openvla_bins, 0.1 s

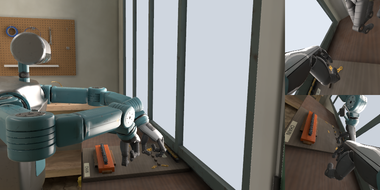R -43 239 880, -1 99 14, 37 -12 92, 12, tips 18 28 106, 17 66 108, 6 43 74. L 43 249 1021, 2 99 12, -86 -5 50, 12, tips 18 -28 106, 17 -66 107, 7 -44 74. Base. Camera 445, 1 -99 -13

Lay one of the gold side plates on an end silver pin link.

128 128 128 128 128 128 31 128 128 128 128 128 128 128 128 128 129 134 129 128 128 128 31 128 128 128 128 128 128 128 128 128 128 128 128
